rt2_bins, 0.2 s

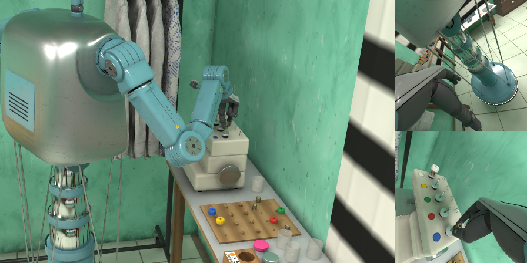R 450 -280 1010, 0 0 -100, 99 14 0, 2, tips 16 34 124, 16 58 126, 7 45 63. L 127 262 829, -1 9 -100, 8 99 9, 96, tips 15 12 123, 21 -106 124, 4 -106 125. Base. Camera -889 -1500 1752, 64 65 -40, 73 -68 6

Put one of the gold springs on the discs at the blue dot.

0 128 128 120 128 128 128 255 128 128 128 128 128 128 128 128 128 128 128 128 128 128 128 0 128 128 128 128 128 128 128 128 128 128 128 128
